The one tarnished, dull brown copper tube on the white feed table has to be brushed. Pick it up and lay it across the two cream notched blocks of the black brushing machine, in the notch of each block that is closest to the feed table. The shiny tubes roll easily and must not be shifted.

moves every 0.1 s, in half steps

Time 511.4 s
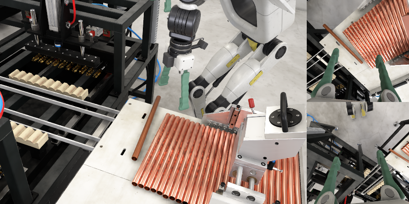C538 R517620573500600500542500409124e488526638 L526647446500600500543500409124e592534448

hold
L504496499500502500500
L512492499501506502500e518500491
L526482497499514504500e544502478
L544470495497524505500e564494475
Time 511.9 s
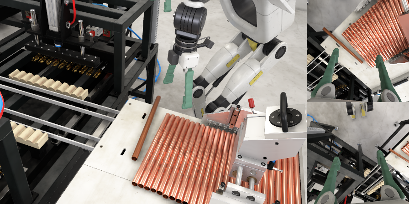C538 R517620573500600500542500409124e488526638 L530644445498600499535500406124e597534446

L554460492498530507500
L560458493498534507500
L563456494495536505500
L563458494493534506500e585478494
L561458495493534506500
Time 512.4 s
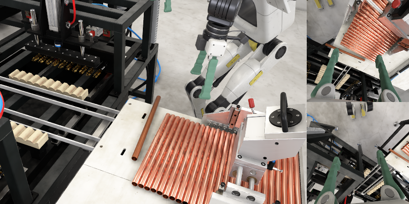C538 R517620573500600500542500409124e488526638 L545633443491600497506497400124e621529442

L561458495493534506500
L561460495491534506500
L559462495491534506500
L555462496489532507500
L553464499487532507500
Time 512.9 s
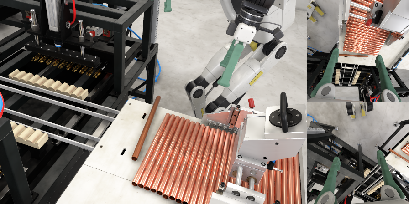C538 R517620573500600500542500409124e488526638 L563621442480598492471486405124e647533440

L549466500487532507500
L543470497487528507500
L534476497487524507500
L525482500491516506500e540536502
L516488500493512506500e532510510
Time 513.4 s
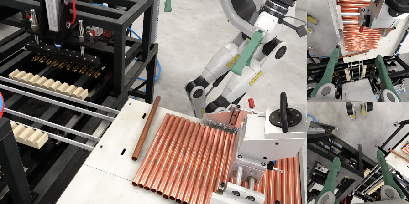C538 R517620573500600500542500409124e488526638 L572614442470595488453474416124e665548440

L513490501495510503500e527502509
L513490501495510503500e523506509
L513490501495510503500e529510507
L508492500495510505500e525512508
L507494502495510505500e523510509
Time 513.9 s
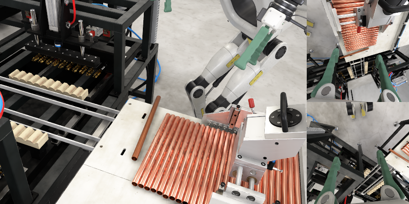C538 R517620573500600500542500409124e488526638 L575611443463592486445467423124e672551442

L507494502495510505500e523512509
L507492502495510505500
L503492503494514508500
L502494506493518512500
L498494507493520514500e561470544
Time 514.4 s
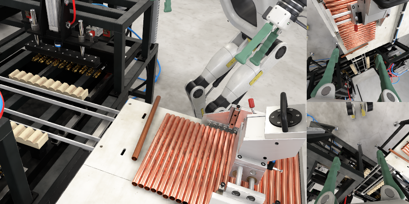C538 R517620573500600500542500409124e488526638 L576610444454588486439458433124e682551447

L488496511492524517500
L473504515490528519500
L455512518490530519500
L439522520491532515487
L424534524492534510500
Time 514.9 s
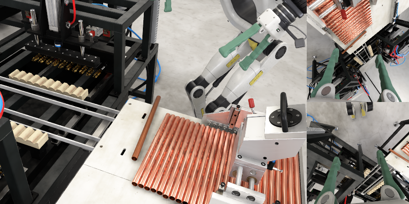C538 R517620573500600500542500409124e488526638 L567612448440580493431444454124e687552451

L415540524493532504468
L419540523491528498500
L427538521491524496460
L432538518492522494500
L436538517492520492500e386576468
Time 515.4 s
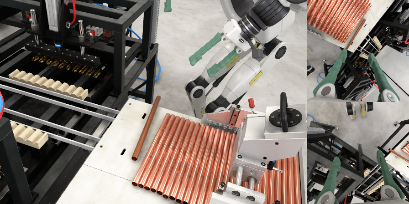C538 R517620573500600500542500409124e488526638 L546623454441580504421443478073e661573436

L436538517491518488484e384552476
L432538518490520484500e374534483
L428542519487522481480e367516491
L434542517486520479500e371494498
L441538513486516479500e387474504
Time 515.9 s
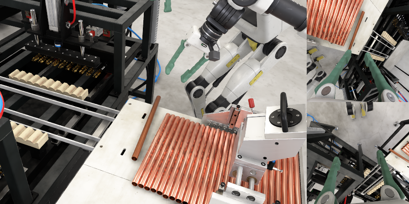C538 R517620573500600500542500409124e488526638 L526636459457590507410457502045e627580432

L449534511484516479493e393458511
L453530508482516478500e395444517
L456532507481514476496e389440527
L458528505481512474500e386438538
L464522503479510474500e390436547
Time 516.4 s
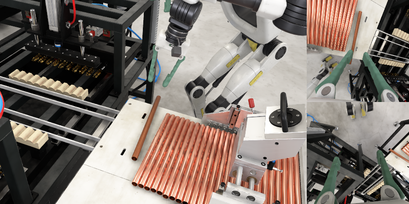C538 R517620573500600500542500409124e489526638 L513644461480598496404481520035e597566438

L475518500479508474500e402442552
Re500496500 L483512498482506480500e422452549
L491510498486502487500e451470533
L495504497492502494500e473484524
L498502499497500497500
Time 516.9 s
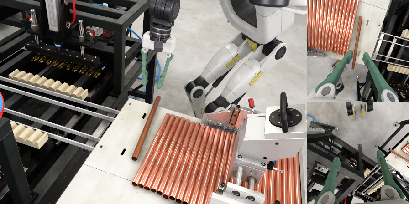C538 R517620573500600500542500409124e489526638 L509647460494599484403498526035e579555449

hold
hold
hold
hold
hold
R500506500e493516498 L502508499
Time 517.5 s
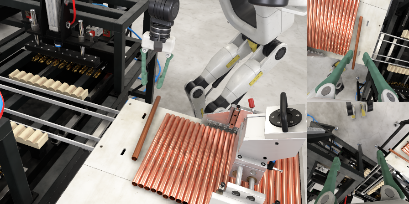C538 R517620573500600500542500409124e489527638 L509647460494599484403498525035e579555449

R500520500e486542493 L502520499e499520496
R500534500e482562492 L500536500e497536497
R500546500e481570490 L500546500e497544495
R498554501e483564490 L500554500e497548495
R500546500e490546492 L500544500500500500500e495538497
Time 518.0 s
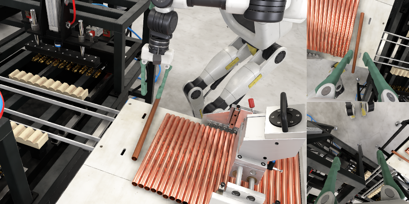C538 R517632573500600500542500409124e484542636 L509659460494599484403498525035e578565448

R502534499e495534495 L500534500e497532497
R500532500e495534497 L500532500e497534497
R500536500e495536497 L500536500e497536495
R500540500e493540498 L498540501e497540495
R500542500e493542496 L498544501e497542495
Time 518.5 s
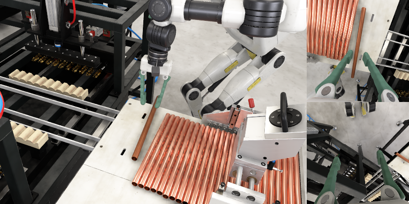C538 R517642573500600500542500409124e482553635 L509669460494599484403498525035e577575447

R498542501e493540496 L499540498e497540495
R500536500e493536496 L500534500e498534494
R500530500e495532497 L500528500e498530494
R500520500e498526499 L500520500e498526494
hold
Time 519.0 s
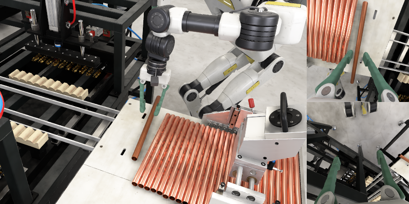C538 R517650573500600500542500409124e481562634 L509677460494599484403498525035e577584445

L500498500
hold
hold
hold
L498516499e498496501
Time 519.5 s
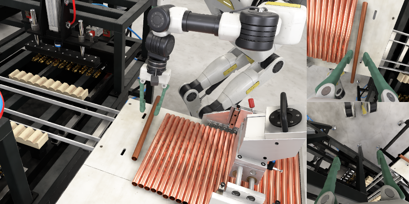C538 R517650573500600500542500409124e481562634 L509677460494599484403498525035e577584445

Re500500500 L499530496e497492503
L498546494500502500500e493494504
L494554493e489492507
L502558493e489498505
L498540492
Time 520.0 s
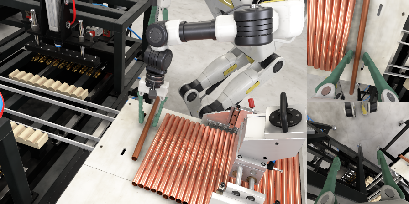C538 R517650573500600500542500409124e481562634 L509689458494599484403498526035e574582447

L499522496
L502512499
L500504500
hold
L500504500500500500490
L500504500500500500490
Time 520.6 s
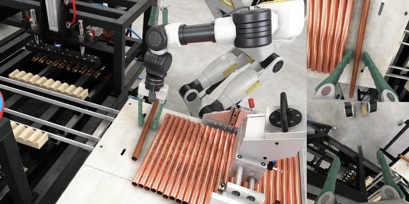C538 R517650573500600500542500409124e481562634 L509691458494599484403498526035e574584447

L500504500500500500490
hold
L500504500498500501490
hold
hold
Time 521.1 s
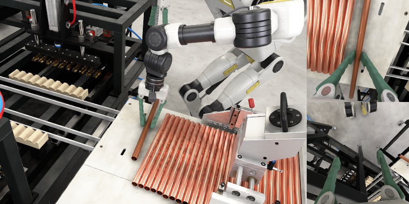C538 R517650573500600500542500409124e481562634 L509692458494598483403498526019e574584447

L500502500500500500494
hold
hold
L496496501
L488488503
L469468508501500504500
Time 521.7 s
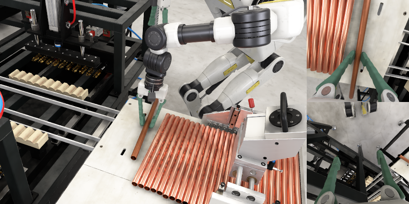C538 R517650573500600500542500409124e481562634 L508691458494598484403498526019e573583448

L450452513502502508500
L426454519505502513500
L408466526506502517500
L398480529506504521500e471500522
L394492530507504525500e474512521
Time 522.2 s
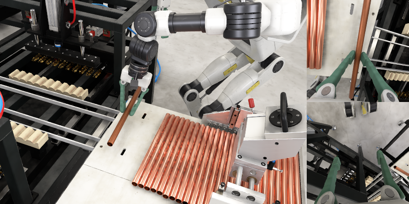C538 R517650573500600500542500409124e481562634 L489681463483598488405487527019e567581453

L396500529507504527500e477522514
L395504527508504529500e476528512
L396508529508504529500e475532515
L396512529508504529500
L396516529509504527500
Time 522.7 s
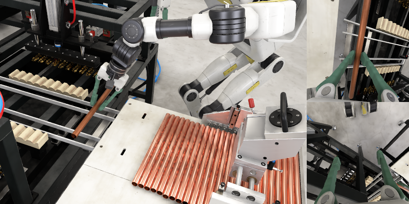C538 R517650573500600500542500409124e481562634 L457683472458590496413460529019e559589459

L398520530509502527500
L400524530507502525500
L404530529504502522500
L412532527502502516500
L422532526503500510500
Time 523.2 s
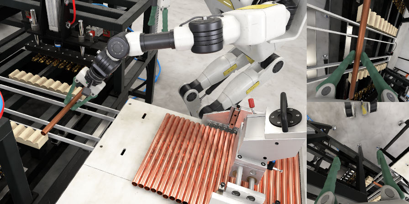C538 R517650573500600500542500409124e481562634 L430690480442581503423443529019e547604472

L445524518502500506500
L468514510
L486504502
hold
hold
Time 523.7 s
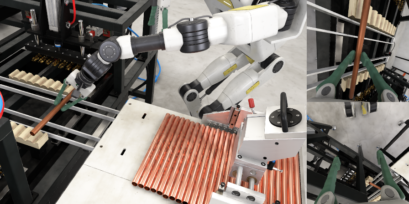C538 R517650573500600500542500409124e481562634 L422694483440580504424441528019e541610483

hold
L500506500
L500516500
L501526502498498501500
L500528500
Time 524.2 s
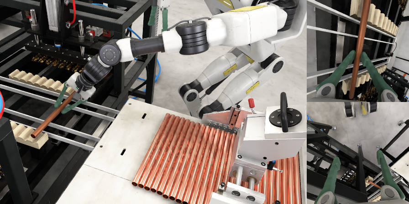C538 R517650573500600500542500409124e481562634 L422698483440580503424441528019e541612484

L500526500
L500520500
L500512500
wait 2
L500500500
hold
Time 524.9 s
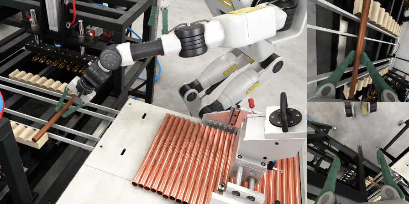C538 R517650573500600500542500409124e481562634 L422702483440580503424441528019e540615486

hold
L500502500500500500523
hold
hold
hold
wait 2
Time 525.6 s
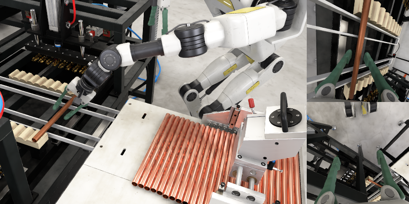C538 R517650573500600500542500409124e481562634 L422703483440580503424441528042e540616486

L502498499
L504494501
L510484499
L518472499500500500503
L526454497500500500534e525454446
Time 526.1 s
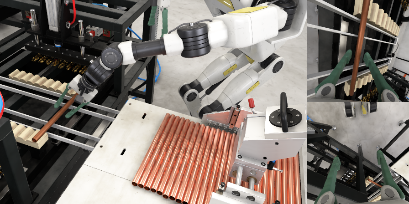C538 R517650573500600500542500409124e481562634 L424699483439579502424441528042e543612480

L531432498e527438445
L531418500502500499540e527432452
L528412503502500499540e527438460
L525418502499500498540e524446471
L519428501501502498540e518454481
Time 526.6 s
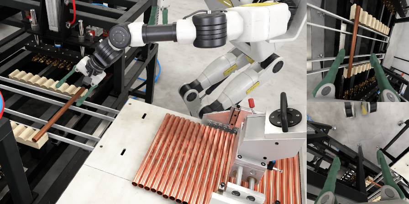C538 R517650573500600500542500409124e481563634 L432678483439579502424441528094e550595468

L515446500501502498530e513464488
L508466500e509474496
L504480501500500500500e503486497
hold
hold
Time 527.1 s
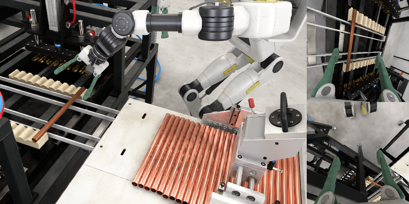C538 R517650573500600500542500409124e481562634 L434669483439579503424441528124e553590466

hold
hold
hold
hold
hold
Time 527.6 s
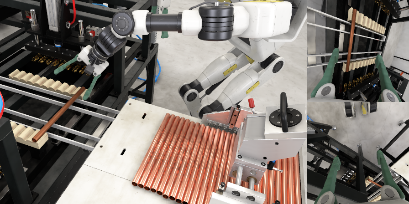C538 R517650573500600500542500409124e481562634 L434669483439579503424441528124e553589466

hold
hold
hold
hold
hold
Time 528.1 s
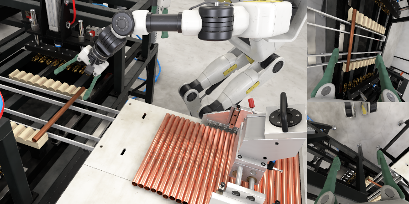C538 R517650573500600500542500409124e481562634 L434669483439579503424441528124e553589466

done
